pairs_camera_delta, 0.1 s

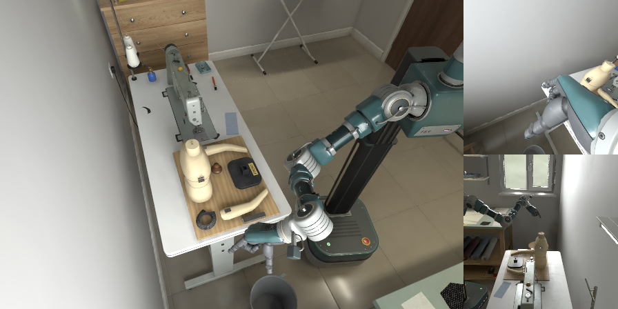R 50 290 797, -24 85 48, -90 -38 23, 72, tips 15 -12 123, 15 106 124, 6 44 74, -10 40 66, -21 39 60. Base. Camera 1102, 1 -63 -78

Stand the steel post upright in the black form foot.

position x=+10 y=+10 z=+14 rotation rx=-1.7 ry=+1.4 rz=+0.4 grip=-1 thumb thumb_x=+0 thumb_y=+0 thumb_z=+0 index index_x=+0 index_y=+0 index_z=+0 middle middle_x=+0 middle_y=+0 middle_z=+0 ring ring_x=+0 ring_y=+0 ring_z=+0 little little_x=+0 little_y=+0 little_z=+1 | base forward=+0 left=+0 turn_left=+0.0
